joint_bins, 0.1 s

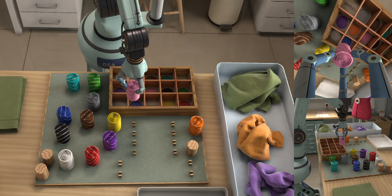R joints -13 1 120 -4 49 -73, 350 79 1001, 1 -1 -100, 3 100 -1, 47, tips 0 -32 146, 27 16 146, -27 16 146. Torso joints 241. Base. Camera 1279 6 2206, -58 8 -81, 7 100 5

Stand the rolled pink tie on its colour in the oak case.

115 124 134 125 127 143 58 128 128 128 128 128 128 128 128 128 128 128 128 128
